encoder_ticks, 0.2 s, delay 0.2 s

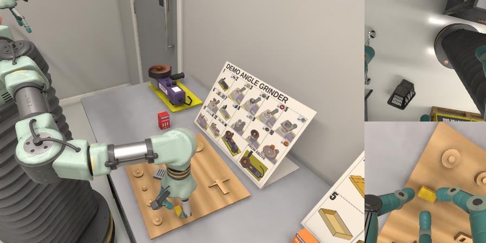R joints 106 137 -101 80 -136 107 47, -68 -735 52, -1 0 -100, 74 68 -1, 35, tips 0 -25 147, 22 13 147, -22 13 147. L joints 114 48 -83 115 -113 133 -68, 392 226 338, 0 0 -100, 0 -100 0, 142, tips 0 82 147, 71 -41 147, -71 -41 147. Torso joints 403. Base. Camera -439 -868 663, 75 25 -61, 31 -95 0
3255,3612,904,2956,499,3268,2580,35,0,-25,147,22,13,147,-22,13,147,3346,2599,1107,3359,762,3562,1278,142,0,82,147,71,-41,147,-71,-41,147,403,0,0,2048

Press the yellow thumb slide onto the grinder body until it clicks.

3277,3614,879,2947,495,3247,2585,34,0,-25,147,22,13,147,-22,13,147,3346,2599,1107,3359,762,3563,1278,142,0,82,147,71,-41,147,-71,-41,147,403,0,0,2048
